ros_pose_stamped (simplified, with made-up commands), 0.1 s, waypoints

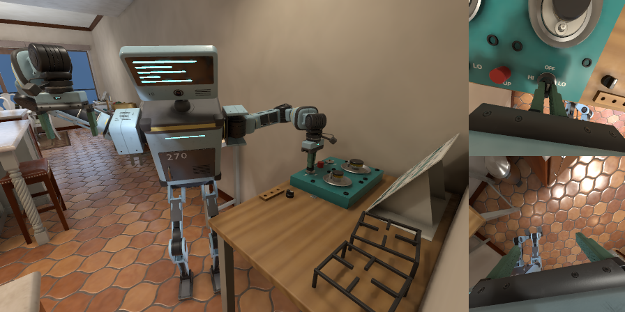R 374 -324 1196, 0 0 -100, 0 -100 0, 110. L 254 573 944, 0 0 -100, 46 -89 0, 11. Base. Camera 1085 36 1343, -92 18 -35, 20 98 -2
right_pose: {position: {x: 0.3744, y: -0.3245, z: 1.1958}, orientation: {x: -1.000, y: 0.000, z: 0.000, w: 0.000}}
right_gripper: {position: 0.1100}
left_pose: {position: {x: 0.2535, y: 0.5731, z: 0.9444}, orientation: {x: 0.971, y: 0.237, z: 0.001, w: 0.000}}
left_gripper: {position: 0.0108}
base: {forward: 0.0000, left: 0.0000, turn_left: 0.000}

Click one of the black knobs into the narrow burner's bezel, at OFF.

right_pose: {position: {x: 0.3748, y: -0.3241, z: 1.1959}, orientation: {x: -1.000, y: 0.000, z: 0.000, w: 0.000}}
left_pose: {position: {x: 0.2535, y: 0.5731, z: 0.9409}, orientation: {x: 0.970, y: 0.241, z: 0.000, w: -0.001}}
left_gripper: {position: 0.0000}
base: {forward: -0.0001, left: -0.0001, turn_left: 0.000}
